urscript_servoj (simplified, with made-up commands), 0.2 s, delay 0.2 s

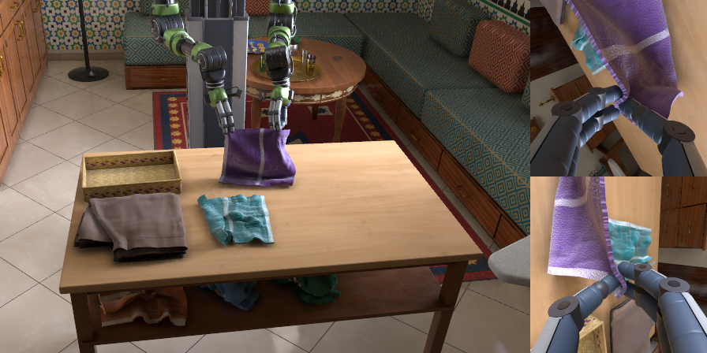R joints -22 -1 97 3 -88 12, 540 -44 189, 71 19 -68, 68 6 73, 0, tips 0 -6 147, 12 7 148, -12 7 148. L joints -14 -5 100 -14 -85 -21, 542 122 189, 69 -24 -68, -47 57 -68, 0, tips 0 9 146, 12 -5 148, -12 -5 147. Torso joints 804. Base. Camera 2204 -292 1036, -83 19 -52, 19 98 5
right: servoj([-0.3790, -0.0206, 1.6915, 0.0590, -1.5308, 0.2061])
right: rq_move(255)
right: set_thumb([0.000, -0.006, 0.147])
right: set_index([0.012, 0.007, 0.148])
right: set_middle([-0.012, 0.007, 0.148])
left: servoj([-0.2495, -0.0886, 1.7535, -0.2368, -1.4840, -0.3667])
left: rq_move(255)
left: set_thumb([0.000, 0.009, 0.146])
left: set_index([0.012, -0.005, 0.148])
left: set_middle([-0.012, -0.005, 0.147])
set_torso([0.804])
set_base([0.000, 0.000, 0.0000])

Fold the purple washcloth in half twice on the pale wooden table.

right: servoj([-0.3737, -0.1174, 1.6822, 0.0538, -1.4548, 0.1701])
right: rq_move(254)
right: set_thumb([0.000, 0.006, 0.142])
right: set_index([0.012, -0.001, 0.144])
right: set_middle([-0.012, -0.002, 0.144])
left: servoj([-0.3512, -0.1645, 1.7144, -0.2844, -1.4139, -0.2436])
left: set_thumb([0.000, 0.001, 0.143])
left: set_index([0.012, 0.003, 0.144])
left: set_middle([-0.012, 0.000, 0.145])
set_base([0.000, 0.000, -0.0002])
